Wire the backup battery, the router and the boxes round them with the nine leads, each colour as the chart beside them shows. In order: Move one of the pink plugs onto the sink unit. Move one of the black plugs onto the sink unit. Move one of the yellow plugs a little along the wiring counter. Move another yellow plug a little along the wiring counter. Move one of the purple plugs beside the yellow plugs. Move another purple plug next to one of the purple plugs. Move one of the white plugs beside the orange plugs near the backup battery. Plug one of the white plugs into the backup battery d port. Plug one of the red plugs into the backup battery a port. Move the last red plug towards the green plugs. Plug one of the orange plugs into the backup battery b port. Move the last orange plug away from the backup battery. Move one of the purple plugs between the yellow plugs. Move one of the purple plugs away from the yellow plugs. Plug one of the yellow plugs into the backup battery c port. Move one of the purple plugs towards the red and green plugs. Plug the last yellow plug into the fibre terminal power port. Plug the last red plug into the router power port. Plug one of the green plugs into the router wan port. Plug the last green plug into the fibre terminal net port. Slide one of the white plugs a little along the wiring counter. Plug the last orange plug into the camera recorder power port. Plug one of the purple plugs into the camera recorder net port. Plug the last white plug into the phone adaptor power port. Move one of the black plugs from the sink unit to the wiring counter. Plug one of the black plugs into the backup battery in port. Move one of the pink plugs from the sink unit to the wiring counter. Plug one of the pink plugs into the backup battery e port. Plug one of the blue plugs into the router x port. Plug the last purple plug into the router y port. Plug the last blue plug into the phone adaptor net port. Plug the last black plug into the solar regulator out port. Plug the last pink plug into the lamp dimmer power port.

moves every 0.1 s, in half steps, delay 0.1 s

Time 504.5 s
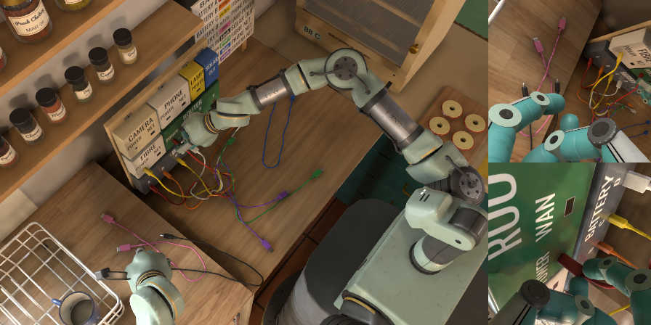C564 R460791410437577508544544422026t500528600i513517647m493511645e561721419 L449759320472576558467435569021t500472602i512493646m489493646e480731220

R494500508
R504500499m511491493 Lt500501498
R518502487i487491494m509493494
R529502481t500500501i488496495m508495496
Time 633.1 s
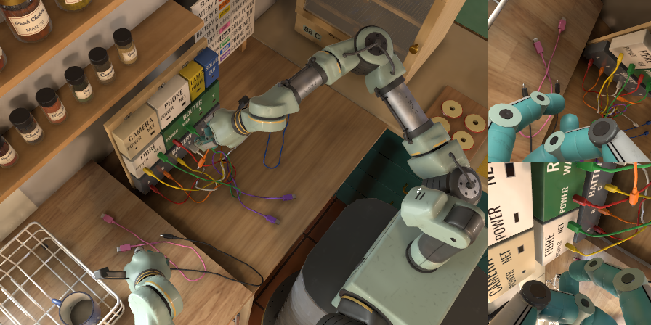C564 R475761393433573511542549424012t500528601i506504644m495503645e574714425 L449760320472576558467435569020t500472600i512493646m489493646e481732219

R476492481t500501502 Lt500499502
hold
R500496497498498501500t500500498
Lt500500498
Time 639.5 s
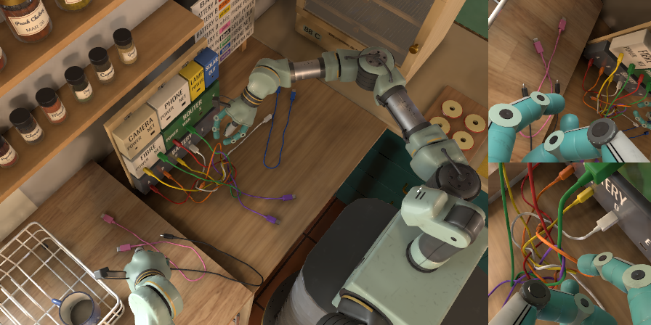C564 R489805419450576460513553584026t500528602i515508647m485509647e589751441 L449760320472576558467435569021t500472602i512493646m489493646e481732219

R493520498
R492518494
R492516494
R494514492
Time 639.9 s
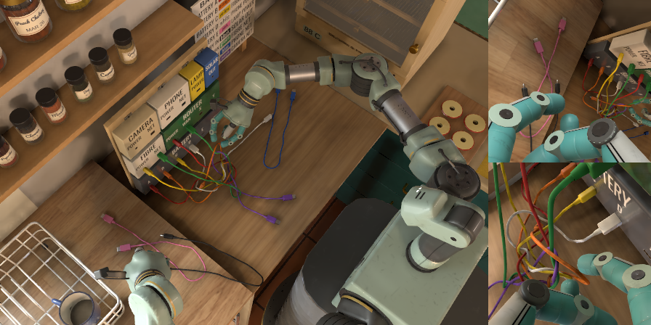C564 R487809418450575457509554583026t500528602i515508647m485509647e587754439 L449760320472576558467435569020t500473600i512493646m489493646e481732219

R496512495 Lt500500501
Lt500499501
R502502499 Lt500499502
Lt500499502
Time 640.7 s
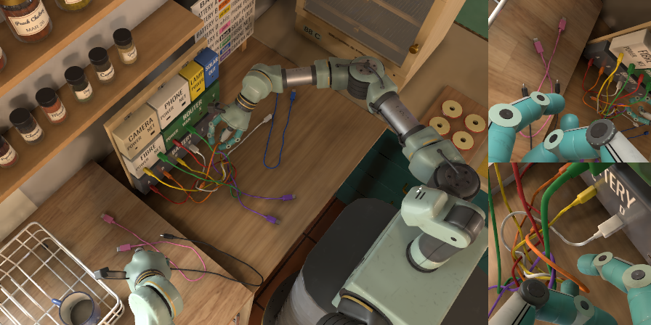C564 R486811418450575457510554583026t500528602i515508647m485509647e585755439 L449760320472576558467435569021t500472601i512493646m489493646e481732219

Ri486492493m514492493
Ri486492493m514491492
Ri489494493m512493492 Lt500500501
Rm508496495 Lt500499501
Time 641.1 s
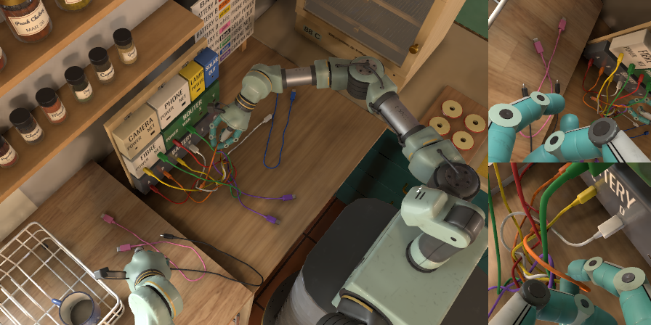C564 R486811418450575457510554583011t500528602i506501642m494502643e585755439 L449760320472576558467435569020t500473600i512493646m489493646e481732219

Lt500499502
Rt500500498 Lt500499502
hold
Rt500500498 Lt500501498
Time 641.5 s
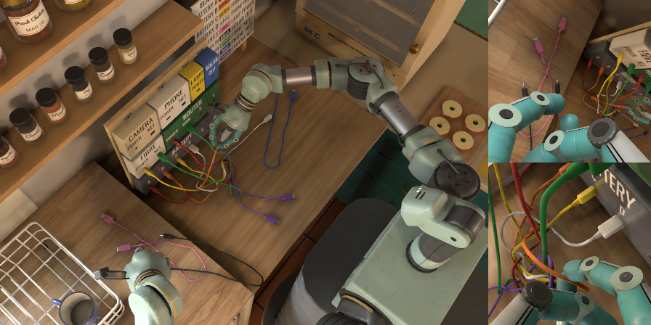C564 R486811418450575457510554583010t500528601i505500642m494500642e585755439 L449760320472576558467435569021t500472602i512493646m489493646e481732219

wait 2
Rt500500501
hold
Rt500500502 Lt500500501
Lt500499501
Lt500499502
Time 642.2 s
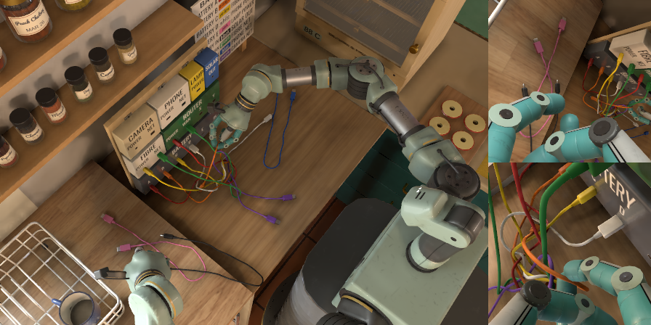C564 R486811418450575457510554583010t500528602i505500642m494500642e585755439 L449760320472576558467435569020t500472600i512493646m489493646e481732219

Rt500500498 Lt500499502
hold
Lt500500498
Lt500501497
Lt500501498
Rt500500501
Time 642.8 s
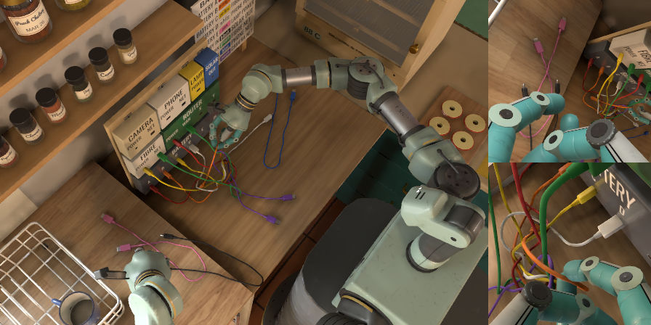C564 R486811418450575457510554583010t500528600i505500642m494500642e585755439 L449760320472576558467435569020t500472600i512493646m489493646e481732219

hold
Rt500500502 Lt500500501
hold
Lt500499502
Rt500500498
Ri506507505m494506505
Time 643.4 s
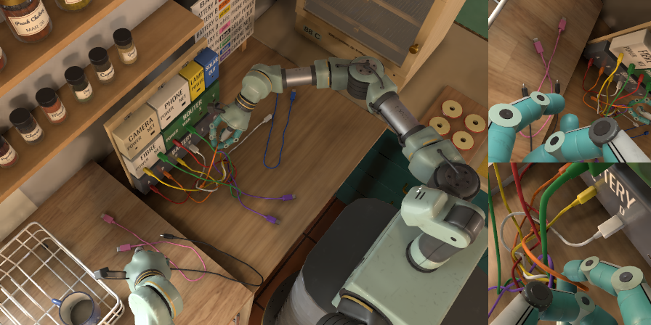C564 R486811418450575457510554583010t500528602i505500642m494500642e585755439 L449760320472576558467435569020t500472601i512493646m489493646e481732219

Rm494506504 Lt500500498
hold
Lt500501498
Rt500500501
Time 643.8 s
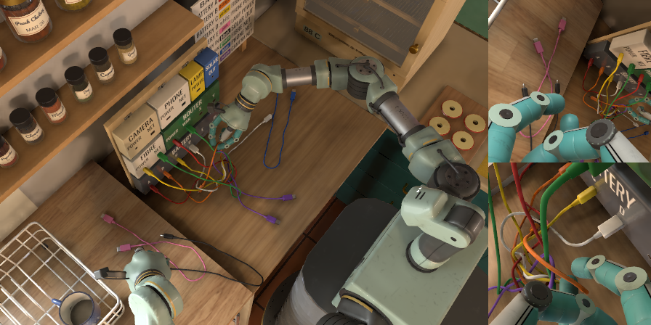C564 R486811418450575457510554583020t500528600i511506647m489506646e585755439 L449760320472576558467435569021t500472600i512493646m489493646e481732219

Rt500500502
Rt500500502i501500500 Lt500500501
hold
Rt500500501 Lt500499502
Rt500500498 Lt500499502
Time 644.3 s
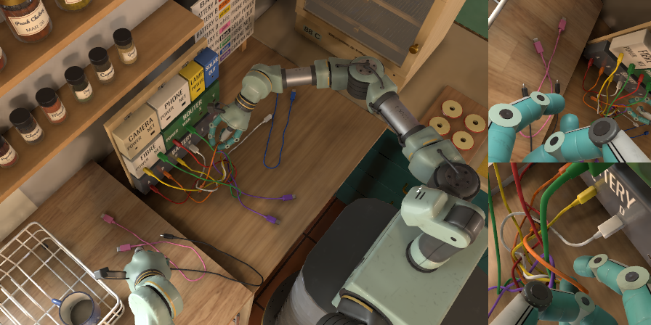C564 R486811418450575457510554583021t500528602i512507647m488506646e585755439 L449760320472576558467435569020t500472601i512493646m489493646e481732219

hold
Lt500501498
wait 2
Rt500500501
R507494502t500500502
R508490504t500500502 Lt500500501
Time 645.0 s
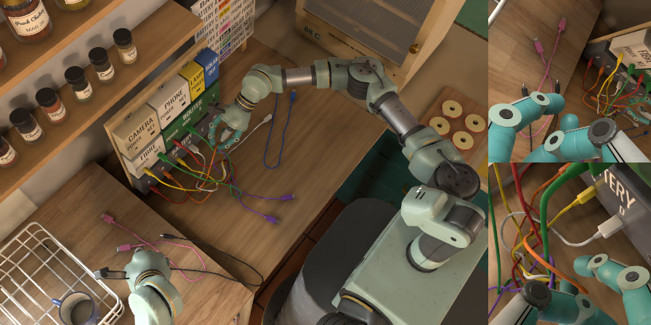C564 R486811418450575457510554583021t500528600i512507647m488506646e585755439 L449760320472576558467435569020t500473600i512493646m489493646e481732219

hold
Lt500499502
Rt500500499 Lt500499502
Rt500500498
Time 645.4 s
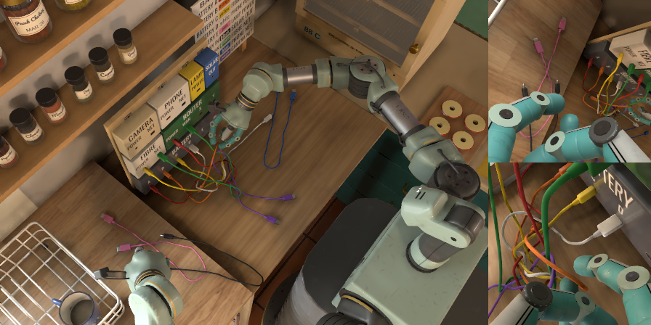C564 R486810418450575457510554583021t500528602i512507647m488506646e586755439 L449760320472576558467435569020t500472601i512493646m489493646e481732219

Lt500500498
hold
Ri486492491m514493492 Lt500501498
Rt500500501i486492492
Rt500500502
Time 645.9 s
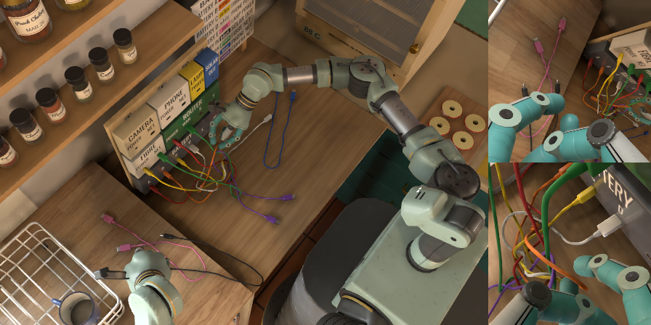C564 R486810418450575457510554583014t500528600i507503644m492504644e586755439 L449760320472576558467435569020t500472600i512493646m489493646e481732219

Rt500500502i491497495 Lt500500501
hold
Lt500499502
Rt500500498
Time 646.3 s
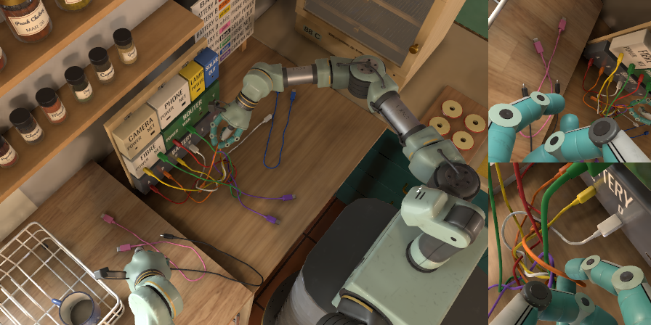C564 R486810418450575457510554583012t500528602i507500643m493501643e586755439 L449760320472576558467435569020t500472601i512493646m489493646e481732219

hold
Lt500500498
hold
Lt500501498
Rt500500501
hold
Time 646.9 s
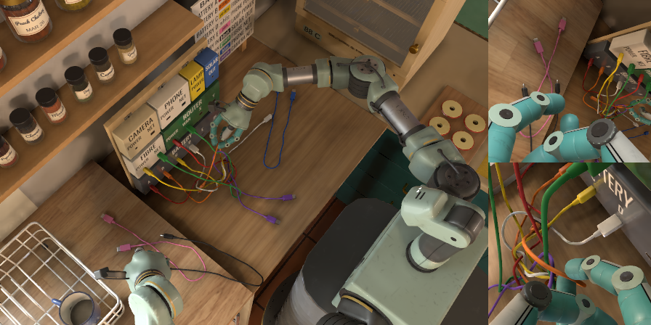C564 R486810418450575457510554583012t500528601i507500643m493501643e586755439 L449760320472576558467435569020t500472600i512493646m489493646e481732219

Rt500500502 Lt500500501
R504496499
R506492500 Lt500499502
R507486499t500500498 Lt500499502
R510478502
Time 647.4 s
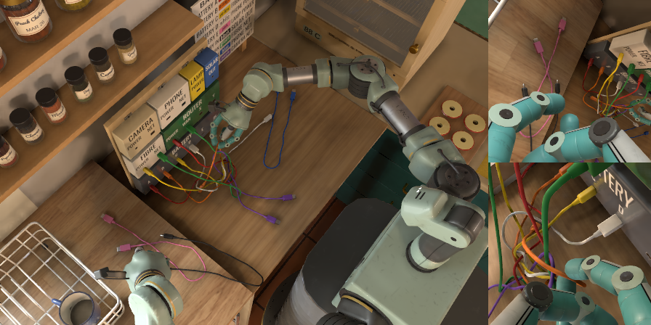C564 R486810418450575457510554583012t500528602i507500643m493501643e586755439 L449760320472576558467435569021t500472601i512493646m489493646e481732219

R511472501 Lt500501498
R513468503
R514466501
R514464501t500500501
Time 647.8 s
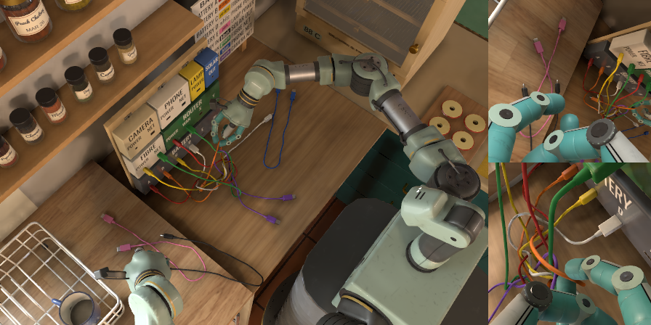C564 R488806418450575457510554583012t500528600i507500643m493501643e588752440 L449760320472576558467435569020t500472600i512493646m489493646e481732219

R514466501
R511470501t500500502 Lt500500501
R510476502
Lt500499502
